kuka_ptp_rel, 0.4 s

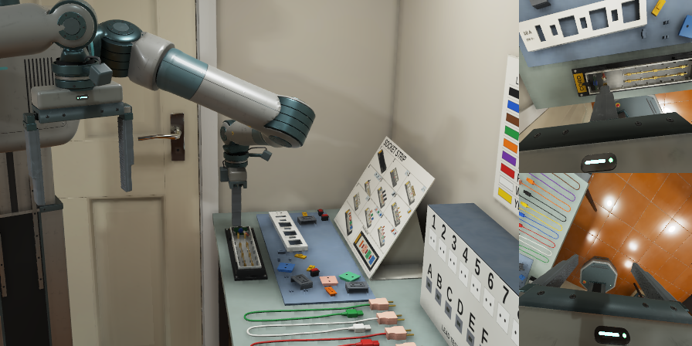R joints 100 16 -87 86 -81 97 -109, 626 -14 434, 0 0 -100, 0 -100 0, 128. L joints 64 43 140 123 -56 -76 68, 9 583 63, 0 0 -100, 92 -39 0, 0. Torso joints 821. Base. Camera 1716 -318 803, -83 47 -30, 49 87 1

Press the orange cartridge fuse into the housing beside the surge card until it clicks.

L: PTP_REL {A1 0.38, A2 -0.08, A3 -0.29, A4 -4.24, A5 -1.20, A6 2.57, A7 3.87}
L: GRIP(13.0)
